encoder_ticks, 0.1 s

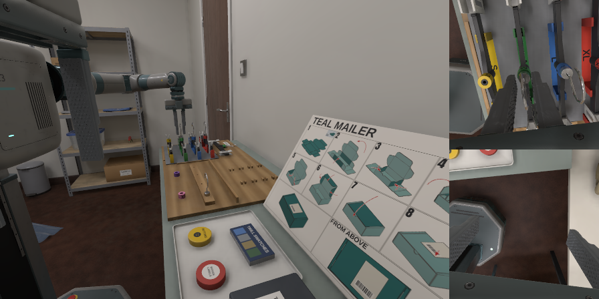R joints -17 128 20 121 122 -71 38, 456 -392 277, 0 0 -100, 0 -100 0, 128. L joints 85 85 -83 118 -89 92 -42, 441 506 126, 0 0 -100, 97 25 0, 22. Torso joints 711. Base. Camera 612 -589 352, 5 96 -29, 100 -6 -3
1854,3509,2270,3420,3434,1240,2475,128,3020,3016,1100,3396,1032,3093,1567,22,711,0,0,2048

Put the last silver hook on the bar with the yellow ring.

1854,3509,2270,3419,3434,1240,2475,128,3018,2990,1103,3410,1031,3096,1607,22,711,0,0,2048
